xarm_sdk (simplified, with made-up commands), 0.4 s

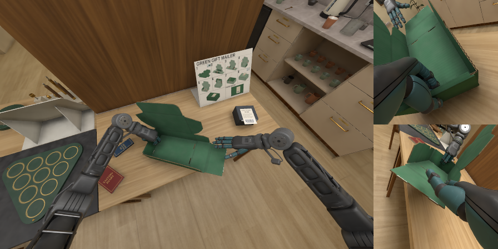R 425 -238 887, -1 5 -100, 26 96 5, 37, tips 77 96 65, 26 142 98, 5 154 102, -17 145 97. L 499 195 822, 2 -2 -100, 17 98 -1, 4, tips 14 -36 124, 23 -54 123, 6 -57 122, -10 -44 55. Base. Head 0 60. Camera 227 0 1505, 50 0 -87, 0 -100 0
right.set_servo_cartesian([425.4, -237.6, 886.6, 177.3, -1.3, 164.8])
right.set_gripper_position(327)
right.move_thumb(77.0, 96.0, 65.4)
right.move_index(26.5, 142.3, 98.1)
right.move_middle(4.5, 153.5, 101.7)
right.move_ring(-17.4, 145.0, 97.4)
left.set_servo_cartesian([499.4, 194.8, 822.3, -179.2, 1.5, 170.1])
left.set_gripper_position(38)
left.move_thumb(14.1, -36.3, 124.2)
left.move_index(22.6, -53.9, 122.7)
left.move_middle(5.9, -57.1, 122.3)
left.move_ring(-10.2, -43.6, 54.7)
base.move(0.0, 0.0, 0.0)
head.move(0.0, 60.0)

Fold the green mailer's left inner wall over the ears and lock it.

right.set_servo_cartesian([425.4, -237.6, 886.1, 177.3, -1.3, 164.8])
right.set_gripper_position(324)
right.move_thumb(76.9, 96.1, 65.4)
right.move_index(26.7, 142.0, 98.6)
right.move_middle(4.6, 153.6, 101.7)
right.move_ring(-17.8, 144.6, 97.9)
left.set_servo_cartesian([497.1, 190.0, 820.7, -187.0, 1.9, 170.1])
left.set_gripper_position(0)
left.move_thumb(19.1, -69.4, 107.9)
left.move_index(21.4, -45.7, 119.6)
left.move_middle(5.1, -49.5, 118.4)
left.move_ring(-10.5, -42.8, 56.1)
base.move(-0.1, 0.1, 0.0)
head.move(-0.1, 60.0)
